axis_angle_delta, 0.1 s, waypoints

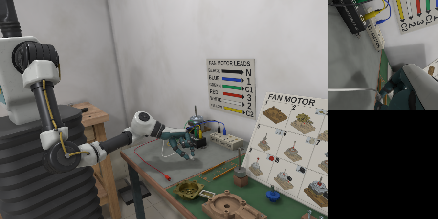R 385 -459 47, 3 -58 -81, 93 -27 23, 2, tips 15 35 123, 16 59 125, 7 45 63, -10 41 57, -22 41 52. Base. Camera -238 -1082 480, 62 74 -26, 74 -66 -12

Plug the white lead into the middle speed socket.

position: 2.7 -0.3 1.2; rotation: 0.56 -0.62 -0.54 13.9; gripper: 0.0; thumb: 0.1 0.6 -0.1; index: 0.1 -0.6 -0.2; middle: 0.0 0.0 0.0; ring: 0.0 0.2 -0.1; little: 0.0 0.1 -0.1
base: 0.0 0.1 0.0
